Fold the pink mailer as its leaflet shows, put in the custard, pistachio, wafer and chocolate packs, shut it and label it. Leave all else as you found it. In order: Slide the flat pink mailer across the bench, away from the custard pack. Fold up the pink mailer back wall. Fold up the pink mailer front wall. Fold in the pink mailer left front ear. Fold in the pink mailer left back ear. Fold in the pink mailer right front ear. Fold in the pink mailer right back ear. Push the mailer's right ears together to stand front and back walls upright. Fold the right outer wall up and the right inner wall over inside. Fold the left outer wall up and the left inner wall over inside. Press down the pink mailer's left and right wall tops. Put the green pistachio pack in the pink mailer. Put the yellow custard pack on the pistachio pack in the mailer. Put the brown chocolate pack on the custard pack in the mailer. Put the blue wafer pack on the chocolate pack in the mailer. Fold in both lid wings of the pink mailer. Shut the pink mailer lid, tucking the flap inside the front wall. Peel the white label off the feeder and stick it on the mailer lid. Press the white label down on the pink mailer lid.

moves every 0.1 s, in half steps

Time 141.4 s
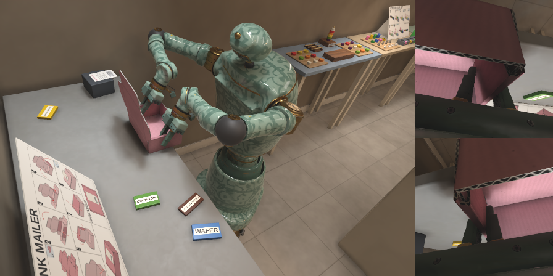C542 R456687491452583472552501414009e463634576 L485688445456584467551493414025e540624400

L506498492504500502490
L507494490507500504490
L504496493506500503492
L501496499506498503500
L499496501504498502497
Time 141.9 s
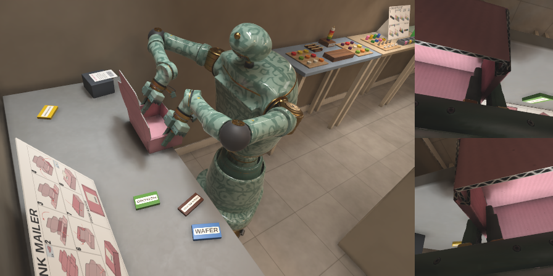C542 R456687491453583472552500414009e463634576 L486687443454584471552499414009e543625396

hold
hold
hold
hold
R483504464 L483498464
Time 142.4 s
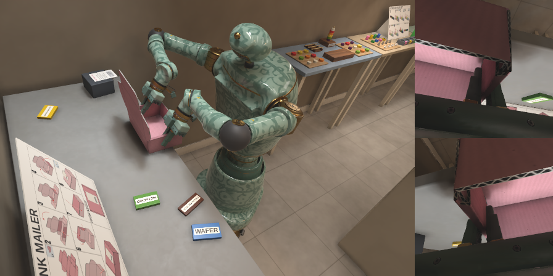C542 R456687490453583471551500414009e463634576 L485687443454584471552499414009e543625396

R466504428 L466500428
R459504409 L458502411
R461502411 L461500414
R459502412 L461498416
R462502418 L462500421
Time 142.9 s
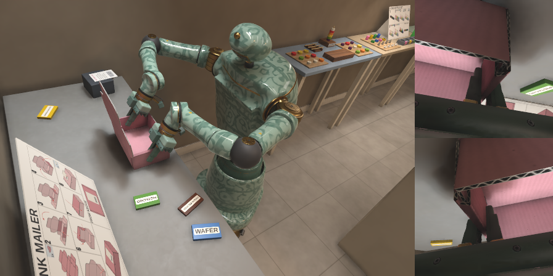C542 R444687466453584472552500414009e459634555 L474688419454584472551500414009e551632386

R478502450 L479500451
R495504483500500500508 L493500484
R500516500 L500510503
R500528503 L501520504
R501538501 L501530504
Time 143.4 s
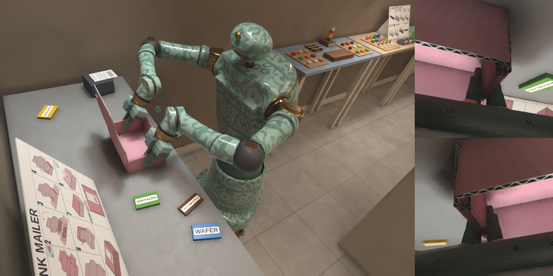C542 R442688462452583472551500414010e459635549 L472688415453584472552500414009e553634385

R500540500 L501538504
R497540500 L501546504
R497536500 L501550504503500497507
R497528500 L500546503
R496526498
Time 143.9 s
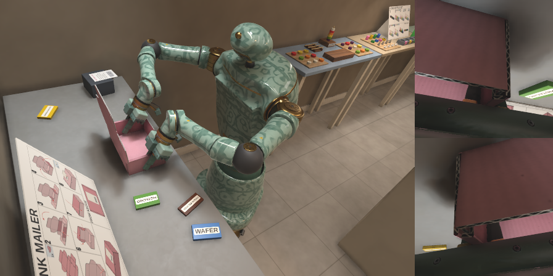C542 R443692462453584473551501414010e459638548 L472692415454584472551500414010e553637385

hold
hold
hold
hold
hold
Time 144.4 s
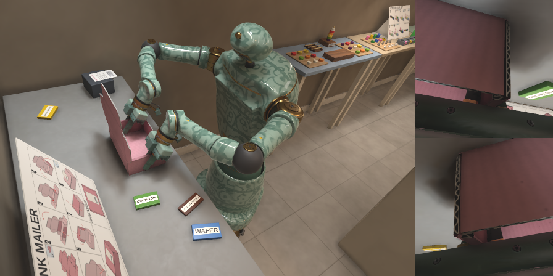C542 R443692462453584473551501414010e459638548 L472692415454584472552500414009e553637385

R496522498499498501516 L496522501500500500516
hold
L497520500
hold
hold
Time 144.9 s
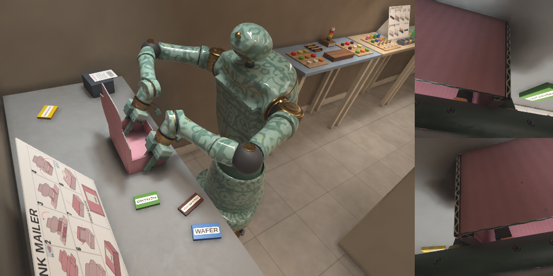C542 R443692462454584472552500415026e459638548 L472692416454585474551501414025e553637385

R496500501503500494500 L499498499503498494500
R500468503513500482500 L503466503511498482500
R506440503518500475500 L505440506514500474500
R515432508518500470500 L514432512518502470500
R515442508520500468500 L514442512520500468500
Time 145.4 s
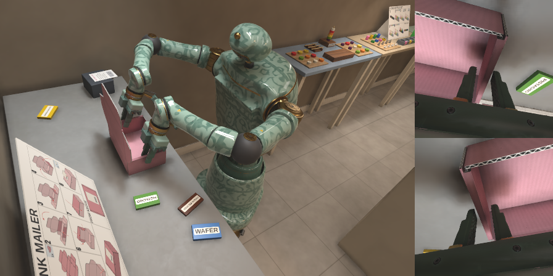C542 R444681463474595485552500414026e460629545 L474680417474595485552500414025e550629388

R514448506520500468500 L511448509520500468500
R511462503514500476500 L508462509516500477500
R506482503506500489500 L505482506507500490500
hold
R500502500500500500475 L500502500500500500475
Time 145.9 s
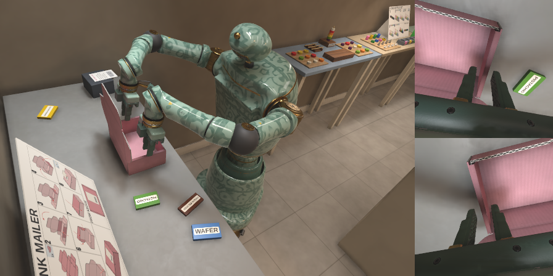C542 R446674464488599493552500415026e462623540 L475674418488599493552501415025e548623392

hold
hold
hold
hold
R501508501506502492500 L501508501505500490500
R504518502513502479500 L504518504512500478500
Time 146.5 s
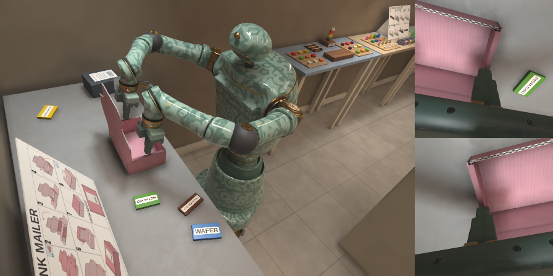C542 R446675464490599494552500414000e462624539 L475675418490599495552500415000e547624392

R503526500513500479500 L503526503513500479500
R503526500506498489500 L501526501507500490500
R501524501 L503524500
R501524501501500499500
hold
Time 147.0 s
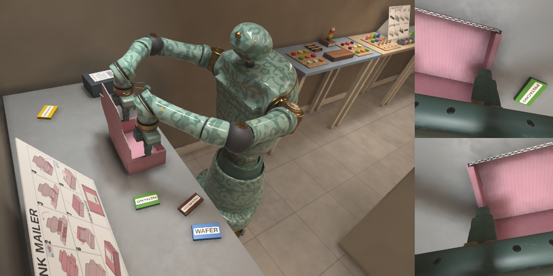C542 R446677464499600499552500415000e462625534 L476677418499600501552501415000e544625395

hold
hold
hold
hold
R501506501 L503506500
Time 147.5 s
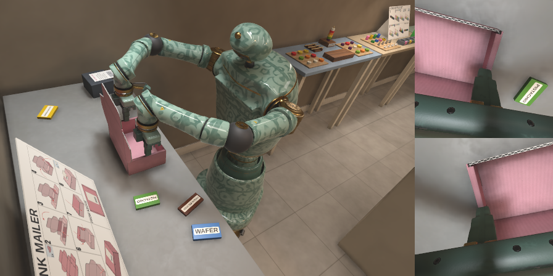C542 R446677464499600499552500414000e462625534 L476677418499600500552501415000e544626395

R498490504501500499536 L506490497500502497524
R485472519500504503500 L520470487
R469458537498508504540 L538456476500504500540
R453462552498514507540 L558464465500506500540
R441480560497518508540 L568480456500508500529
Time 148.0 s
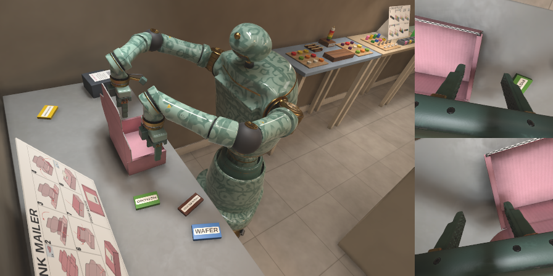C542 R440670471497600499547501412076e462621540 L483670413500600500550501413064e551621389

R435492566497520508534 L574492450500508500500
R434494570497520508500 L577494450499508499500
R434494570498518510500 L578494449499508499500
R432496571498518510500 L580496448500508500500
R431496570498520510500 L581496446501508499500
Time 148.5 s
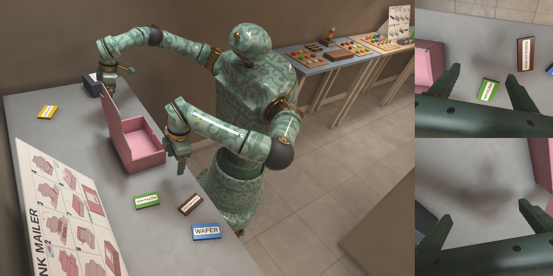C542 R422669490489599498530502405110e461622555 L504669400499600500543501410076e572622377

R437494564497518508500 L575496452500508497500
R462496541500512506500 L546498471499506499500
R488500514500504503500 L516500491
hold
hold
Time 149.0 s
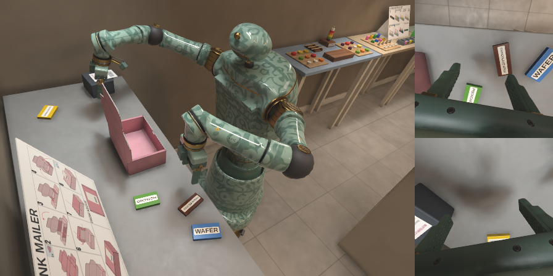C542 R413668499484599498521501402110e461624560 L514668393500600500539500408076e583623373

hold
hold
R503500500
R504500499
hold
hold
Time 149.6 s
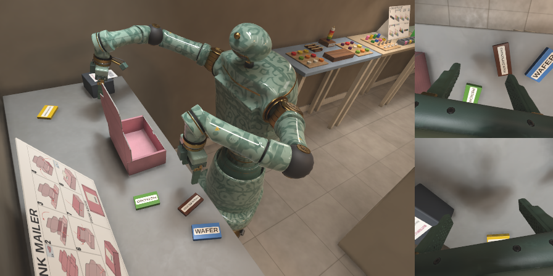C542 R413668499484599498521501402110e461624560 L514668393500600500539500408076e582623373

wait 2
B502500500
B505500500
B508500500
B510500500
B512500500
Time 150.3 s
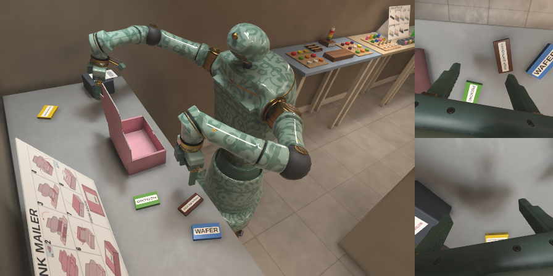C542 R411668497484599498521501402110e459624558 L511668391500600500539500408076e580623371

R501498501 B514500500
B516500500
B518500500
B519500500
B519500500
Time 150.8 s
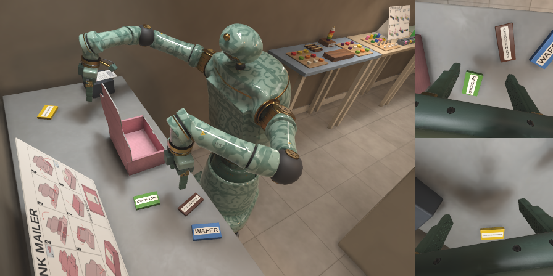C542 R403668492484599498521501402110e451624553 L503668387500600500539500408076e572623367

B520500500
B520500500
B520500500
B520500501
B519500501
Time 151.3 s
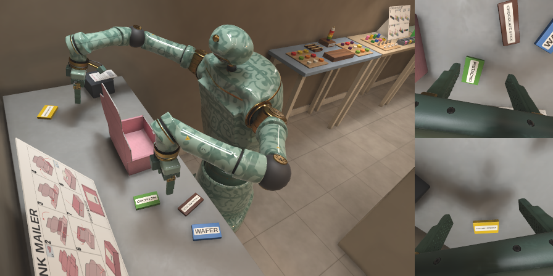C542 R394668486484599498521501402110e442624548 L494668381500600500539500408076e563623361

B517500500
B516500500
B514500500
B513500500
B510500500
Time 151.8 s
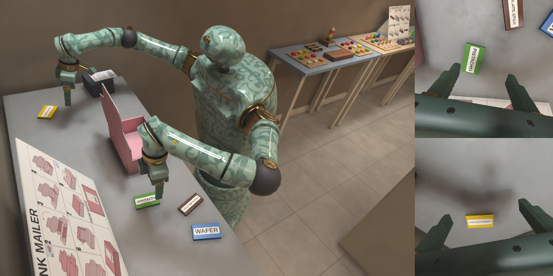C542 R386668482484599498521501402110e434624543 L487668376500600500539500408076e556623357

B508500500
L503498500 B505500500
hold
hold
hold
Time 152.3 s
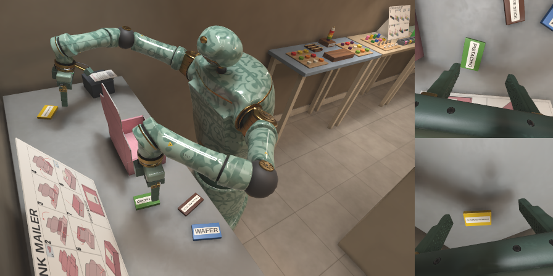C542 R384668481484599498521501402110e432624542 L485668375500600500539500408076e554623356

hold
hold
R470512506500506503500 L491520514500502500500
R437524512498514507500 L481540526500504500500
R423532514497516508500 L473548533500506500500
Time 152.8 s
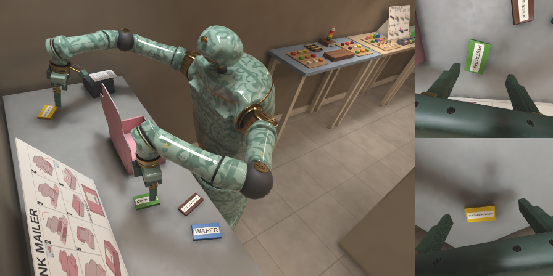C542 R376672482481598499515501401110e432626540 L482674379500600500537500407076e551625356

R426530514497516508500 L476544530499506501500
R429528514497516508500 L488526519
R433526510497514508500
R456516505500510506500
R484504504500504503500
